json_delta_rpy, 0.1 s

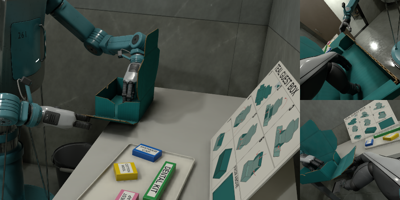R 392 -186 34, 14 91 -39, 98 -18 -8, 41, tips 16 23 124, 21 77 126, 4 82 125. L 495 69 17, 1 0 -100, 1 100 0, 59, tips 15 -10 124, 20 -86 125, 4 -83 125. Camera 746 -1101 456, -14 93 -34, 98 17 7

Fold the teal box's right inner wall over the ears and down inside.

{"right": {"position": {"x": 2.4, "y": -2.0, "z": 2.0}, "rotation": {"roll": -2.8, "pitch": -2.6, "yaw": 1.3}, "grip": 0.65, "thumb": {"thumb_x": 0.4, "thumb_y": 1.2, "thumb_z": -0.3}}, "left": {"grip": 0.61}}
